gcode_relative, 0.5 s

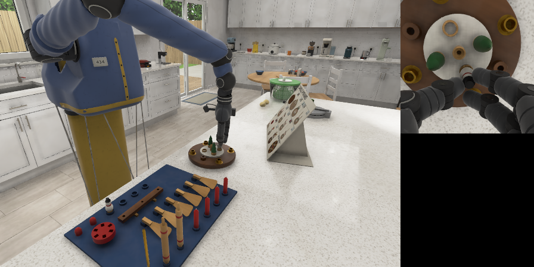R 729 176 88, -7 6 -100, -49 87 8, 2, tips 0 -14 177, 15 15 179, -15 5 176. Base. Camera 1274 -556 530, -62 67 -42, 73 68 0

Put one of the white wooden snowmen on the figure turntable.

G91 G1 X-0.1 Y-0.1 Z-3.2 A0.0 B0.0 C0.0 S8.8
M100 (thumb) 0.0 -10.5 2.5
M100 (index) 0.0 15.6 4.1
M100 (middle) 0.0 3.6 -0.4
